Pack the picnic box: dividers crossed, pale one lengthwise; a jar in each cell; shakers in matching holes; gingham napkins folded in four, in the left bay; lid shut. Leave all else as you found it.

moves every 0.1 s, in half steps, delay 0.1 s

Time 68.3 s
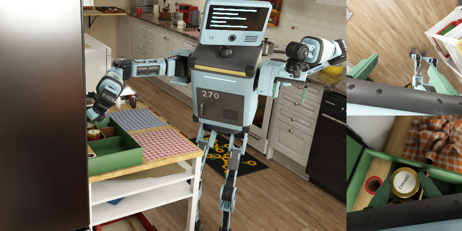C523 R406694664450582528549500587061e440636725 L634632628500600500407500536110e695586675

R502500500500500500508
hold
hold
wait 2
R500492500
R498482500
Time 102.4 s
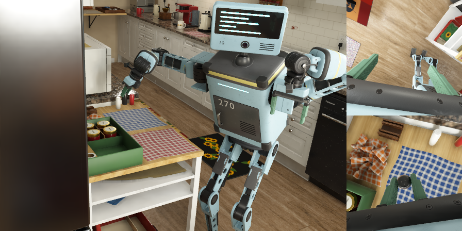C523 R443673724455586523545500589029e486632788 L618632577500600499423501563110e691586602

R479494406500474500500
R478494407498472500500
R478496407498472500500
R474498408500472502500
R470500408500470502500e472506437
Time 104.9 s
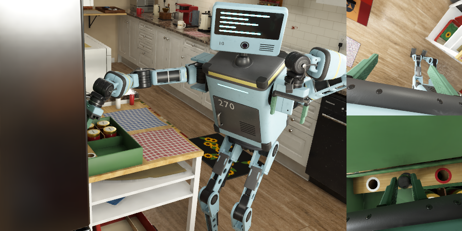C523 R409681623459587471442500581029e468642707 L618632577500600499423501563110e691586602

R500500500
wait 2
R500502500
R500504498
R500506498
R500508498
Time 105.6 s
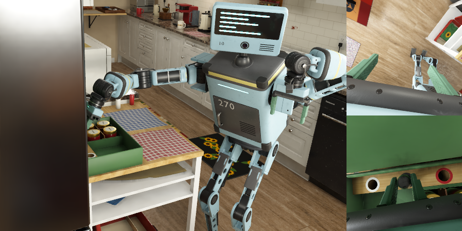C523 R409682623459587471442500581029e469642706 L618632577500600499423500563110e691586602

R498510498
R498510498
R500510498
R500510500
R500510502
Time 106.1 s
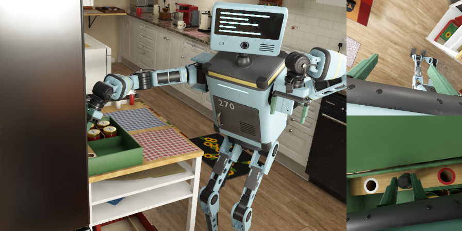C523 R409685622459586471442500581029e469643706 L618632577500600499423500563110e691586602

R500510502
R500512500
R500512500
R500510500
R500508500
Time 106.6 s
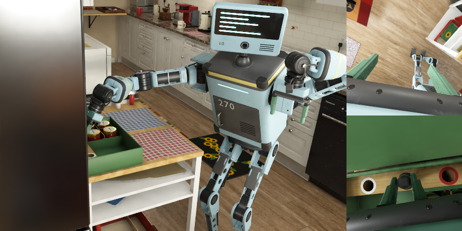C523 R409688623459587471442500581029e469645706 L618632577500600499423500563110e691586602

R500510500
R500510500
R500510500
R502512500
R502512500
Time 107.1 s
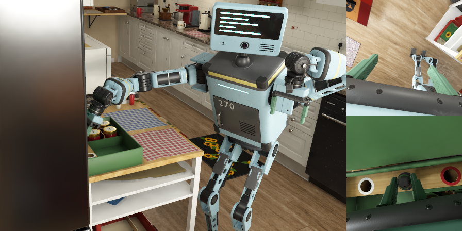C523 R409691623459586471442500581029e469646706 L618632577500600499423500563110e691586602

R500510500
R500510500
R500510500
R500510500
R500510500
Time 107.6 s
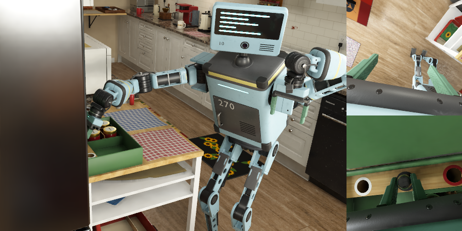C523 R409694622459586471442500581029e469647706 L618632577500600499423500563110e691586602

R500510500
R500510500
R500508500
R500506500
hold
